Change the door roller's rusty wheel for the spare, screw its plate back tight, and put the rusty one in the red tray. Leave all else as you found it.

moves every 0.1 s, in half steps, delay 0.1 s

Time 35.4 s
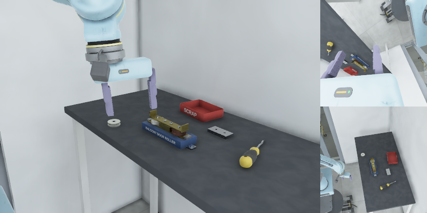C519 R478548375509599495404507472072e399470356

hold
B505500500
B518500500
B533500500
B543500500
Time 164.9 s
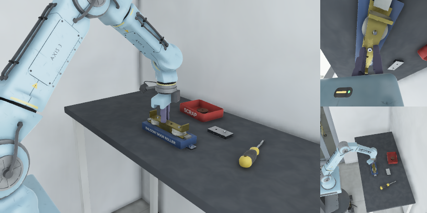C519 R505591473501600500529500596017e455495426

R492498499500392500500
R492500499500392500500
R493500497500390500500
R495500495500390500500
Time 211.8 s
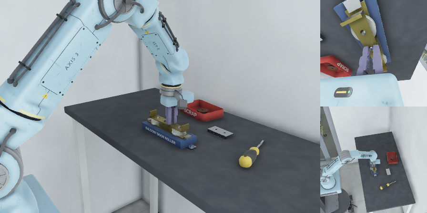C519 R508590464499600501409500458009e473494406

R501502504498612500500
R503502504498612500500
R505502503498610500500
R505502503498610500500
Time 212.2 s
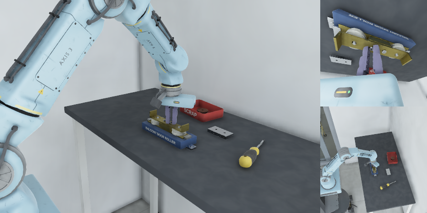C519 R508590465500600501408499540009e467493411

R507502503498612500500
R507502503498612500500
R508502501498608498500
R508502499500608498500
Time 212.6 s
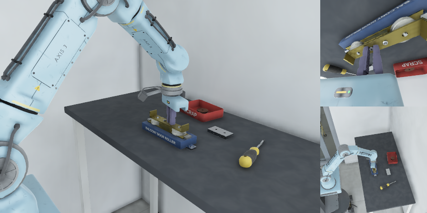C519 R509590466500600500470500595009e462493417

R508502499500610500500e485504520
R508504497500612500500
R508504497498610500500
R507504495498608500500
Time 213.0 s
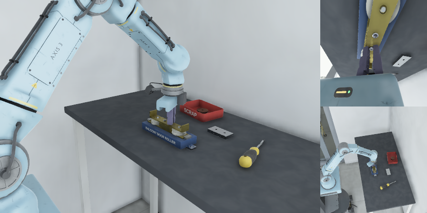C519 R510590466500600500550500586009e457494422

R507504495500610500500
R505504493500612500500
R505504493498612500500
R503504493498610500500
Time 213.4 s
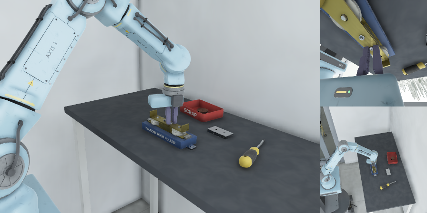C519 R510590465500600500598500521009e452495428

R503504493498612500500
R501504494498610500500
R501504494498606498500
R501504494500584498500
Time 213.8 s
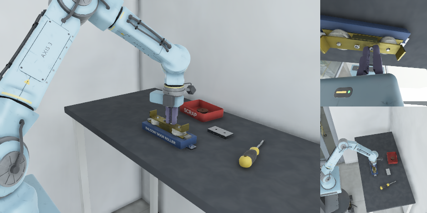C519 R510590464499600500581501441009e446499435

R501504496500552498508
R501504496500526500500
hold
R500502500
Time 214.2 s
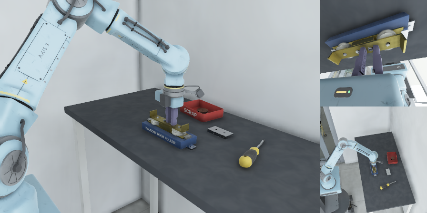C519 R510590463500600500555501417017e443501439

R500500502498494500500
R504500499498464500500
R506500499500426500500
R506500501502404500500
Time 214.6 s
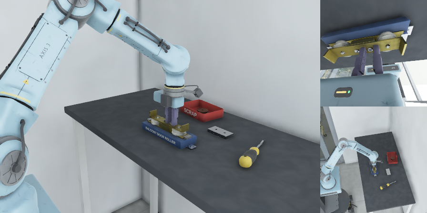C519 R511591463500600499570500429017e444501438

R505500505502394500500
R503500508500390500500
R501500510500388500500
R499500508500390500500
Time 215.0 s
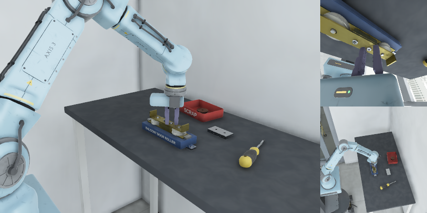C519 R512591465500600499600500502017e450497432

R497500507500392500500
R495500507500390500500
R495500507500390500500
R493498505500390500500
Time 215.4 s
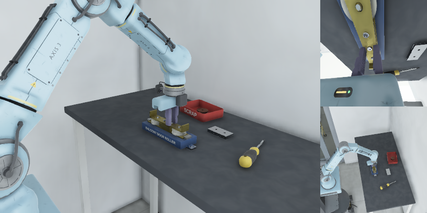C519 R511591466500600500566500575017e455495426

R492498503500390500500
R492500501500392500500
R492502499500390500500
R492500497500390500500
